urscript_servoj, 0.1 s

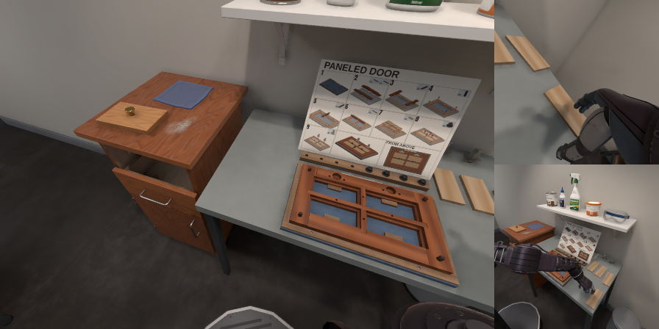R joints 50 126 -93 106 59 -51 108, 106 -643 67, 1 1 -100, -24 -97 -1, 66, tips 12 0 104, 20 78 106, 5 79 105, -8 34 55, -18 33 50. Torso joints 596. Base. Camera 126 -17 516, 66 -11 -74, -17 -98 0
servoj([0.8670, 2.2050, -1.6232, 1.8467, 1.0283, -0.8965, 1.8860])
rq_move(47)
set_thumb([0.012, 0.000, 0.104])
set_index([0.020, 0.078, 0.106])
set_middle([0.005, 0.079, 0.105])
set_ring([-0.008, 0.034, 0.055])
set_little([-0.018, 0.033, 0.050])
set_torso([0.596])
set_base([0.000, 0.000, 0.0000])

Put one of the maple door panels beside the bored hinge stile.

servoj([0.8795, 2.1437, -1.6996, 1.6628, 1.1084, -0.8826, 1.9122])
rq_move(46)
set_index([0.020, 0.079, 0.106])
set_ring([-0.009, 0.034, 0.055])
